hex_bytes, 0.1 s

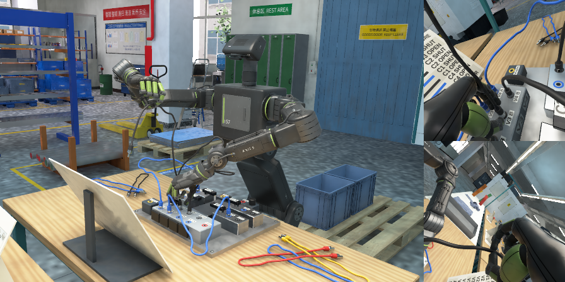R -180 182 1251, 25 82 -52, 67 -53 -52, 0, tips 18 35 107, 22 52 109, 6 45 63, -10 43 56, -22 42 51. L -94 519 1282, -11 98 16, 99 12 -2, 21, tips 15 -29 124, 23 -65 126, 7 -65 125, -11 -40 66, -22 -39 60. Base. Camera 612, 1 23 97, 100 -3 0

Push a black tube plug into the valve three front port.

800800800800800800FFF8008008008008008008008008008008008008008008008178018077B38607C9C7F80280880D80080080080080080080F7F3810800800800800800800
